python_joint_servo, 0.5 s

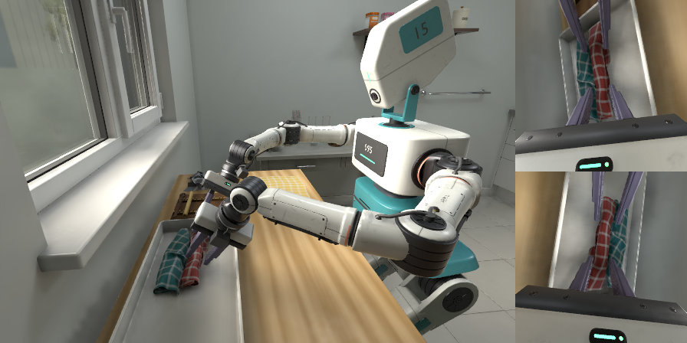R joints 94 2 -93 58 -98 54 -37, 667 104 52, 47 38 -80, 86 2 52, 38. L joints 87 47 -81 79 -90 59 -64, 666 216 51, 49 -37 -79, -85 -1 -52, 38. Torso joints 211. Base. Camera 561 803 485, -7 -94 -34, -100 8 -1
right.servo_j([1.644, 0.031, -1.624, 1.006, -1.702, 0.950, -0.654])
right.gripper.move(0.038)
left.servo_j([1.514, 0.813, -1.415, 1.381, -1.571, 1.023, -1.117])
left.gripper.move(0.038)
torso.move(0.211)
base.move(0.000, 0.000, 0.000)

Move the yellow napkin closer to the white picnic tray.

right.servo_j([1.722, 0.108, -1.611, 1.139, -1.675, 1.008, -0.600])
left.servo_j([1.572, 0.877, -1.384, 1.448, -1.540, 1.104, -1.104])
